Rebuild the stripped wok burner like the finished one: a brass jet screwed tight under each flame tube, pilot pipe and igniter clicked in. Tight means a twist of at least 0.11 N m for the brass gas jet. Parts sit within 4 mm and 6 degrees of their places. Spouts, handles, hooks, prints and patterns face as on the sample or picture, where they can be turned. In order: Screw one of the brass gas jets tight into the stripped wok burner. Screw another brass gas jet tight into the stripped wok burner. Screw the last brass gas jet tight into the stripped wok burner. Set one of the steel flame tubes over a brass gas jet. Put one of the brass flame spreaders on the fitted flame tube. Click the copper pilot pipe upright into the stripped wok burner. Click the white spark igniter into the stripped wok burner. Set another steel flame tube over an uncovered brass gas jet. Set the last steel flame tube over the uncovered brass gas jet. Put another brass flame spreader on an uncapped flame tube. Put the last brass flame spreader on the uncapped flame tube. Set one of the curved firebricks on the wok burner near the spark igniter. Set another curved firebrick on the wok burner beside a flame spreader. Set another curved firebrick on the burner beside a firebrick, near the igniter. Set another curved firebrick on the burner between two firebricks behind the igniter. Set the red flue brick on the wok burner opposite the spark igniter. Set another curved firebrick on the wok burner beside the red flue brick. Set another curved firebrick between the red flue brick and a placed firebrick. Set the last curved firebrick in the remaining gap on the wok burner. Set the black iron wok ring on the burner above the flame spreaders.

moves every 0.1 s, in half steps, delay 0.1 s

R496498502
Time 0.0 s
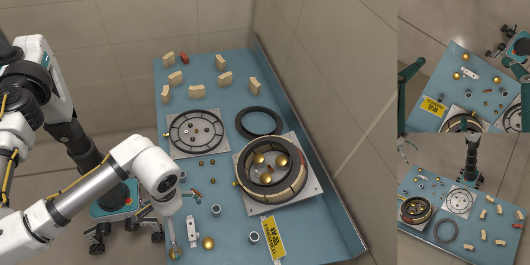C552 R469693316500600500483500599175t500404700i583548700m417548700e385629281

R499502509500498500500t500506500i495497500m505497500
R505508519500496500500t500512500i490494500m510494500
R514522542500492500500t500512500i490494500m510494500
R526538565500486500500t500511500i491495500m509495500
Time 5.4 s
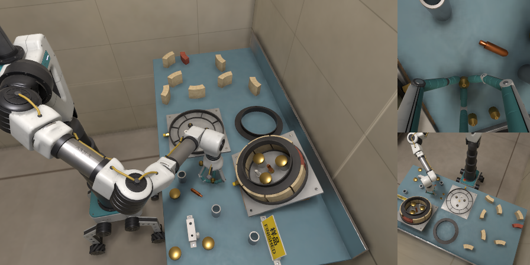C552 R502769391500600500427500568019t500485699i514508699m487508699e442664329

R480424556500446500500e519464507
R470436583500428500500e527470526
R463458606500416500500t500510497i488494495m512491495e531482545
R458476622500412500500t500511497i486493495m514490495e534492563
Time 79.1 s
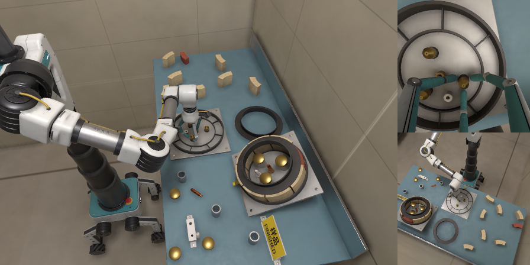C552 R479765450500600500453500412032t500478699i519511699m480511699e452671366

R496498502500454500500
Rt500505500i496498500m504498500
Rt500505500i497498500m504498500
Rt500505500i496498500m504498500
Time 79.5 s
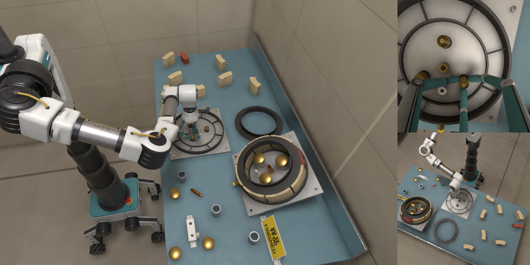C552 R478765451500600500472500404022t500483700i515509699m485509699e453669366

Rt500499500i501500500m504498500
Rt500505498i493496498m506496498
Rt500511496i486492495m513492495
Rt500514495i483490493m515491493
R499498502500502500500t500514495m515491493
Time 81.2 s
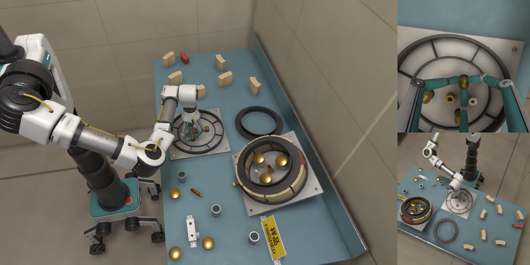C552 R478765451500600500406500535018t500485699i513508699m487508699e446682366

R497498501500634500500
R497498501500634500500
R497498501498634499500m518489492
R497498501498634499500
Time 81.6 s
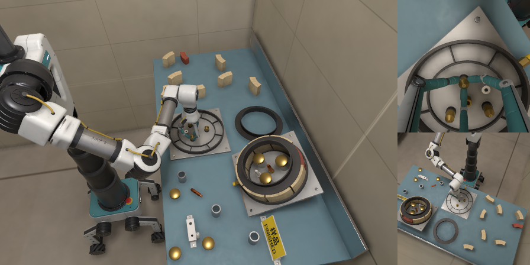C552 R478765451500600500460500592018t500485699i513508699m487508699e441690367

R497498501498634499500
R497498501498634499500e467538520
R497498501498634499500
R497498501498634499500
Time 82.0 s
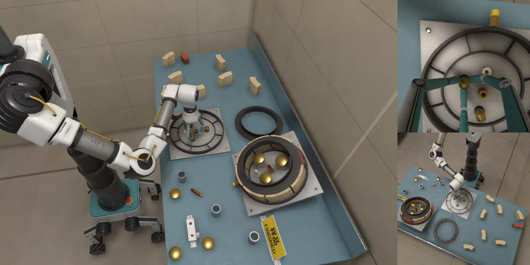C552 R478765451500600500547501588018t500485699i514508699m487508699e433699372

R497498501499634497500
R497498501499634497500
R497498501500634500500
R497498501500634500500
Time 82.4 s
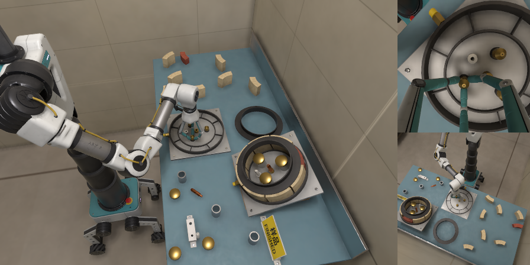C552 R478765451500600500596500527018t500485699i514508699m487508699e425706378

R497498501498632499500e454530545
R497498501498632499500
R497498501498634499500
R497498501498634499500
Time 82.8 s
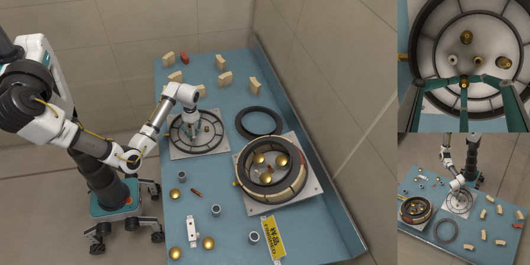C552 R478765451499600500587501450018t500485699i514508699m487508699e416711386

R497498501498634499500e455518559
R497500501498626499500t500510497i486492494m513492495
R497498501498590499500t500503499i495497498m504497498
R497498501498548499500t500499500i501500500m499500500
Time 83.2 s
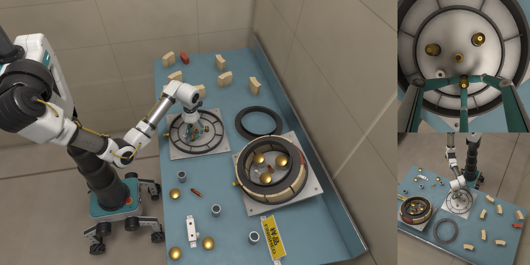C552 R478765451500600500536500407018t500485699i514508699m487508699e410714394

Rt500499500i501501500m499501500
R497498501498494499500t500499500i501501500m499501500
R499498502500452500500t500498500i501501500m498501500
R499498502500410500500t500496500i503503500m496502500e538490453
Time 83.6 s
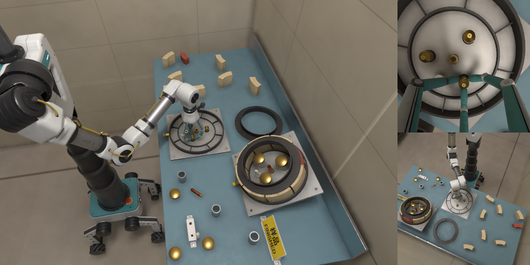C552 R478765451500600500532500405023t500482699i516509699m485509699e409714396

R500498500500378500500t500495500i504503500m496502500
R498498499500366500500i503502500m496502500
R497498501502364501500
R496498502502364501500e554468442
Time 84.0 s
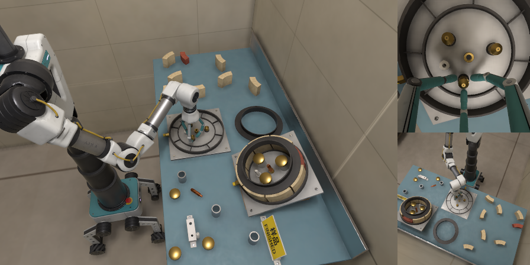C552 R479765450500600499588499453033t500477699i520511699m481512699e417711386

R498496503502364501500
R499498502499364502500
R497498501499362502500
R497498501501362503500
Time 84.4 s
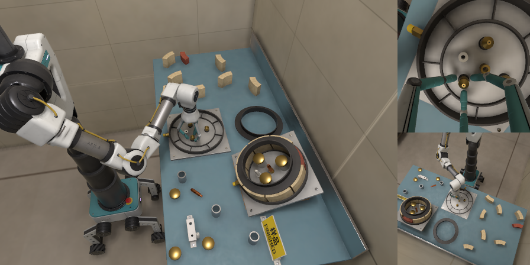C552 R479765450500600499595500532033t500477699i520511699m480512699e426705377

R497498501502362501500
R499498502502364501500
R499498502502364501500
R498496503499364502500
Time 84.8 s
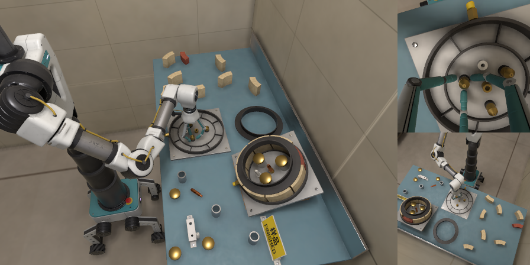C552 R478765451500600500550500587033t500477699i520511699m480512699e432700372

R497496501499364502500
R497496501500362500500
R498498499502362501500
R499498502502362501500
